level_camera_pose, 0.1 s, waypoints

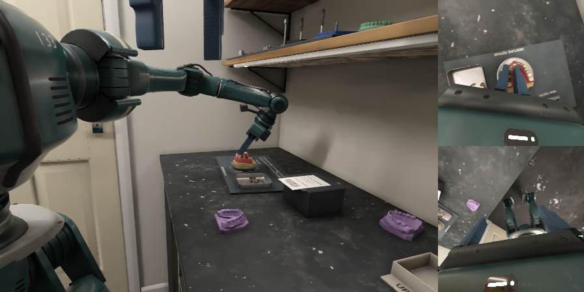R -31 -34 270, 0 100 0, -38 0 -92, 110. L 87 247 892, -52 84 16, 29 0 96, 12. Base. Camera 340, 0 25 97, 100 -1 0
R492491318500600500462500408110 L522562473448584516529500596012 B500500500

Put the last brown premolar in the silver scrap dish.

R492492318 L522563473448584516530500595012
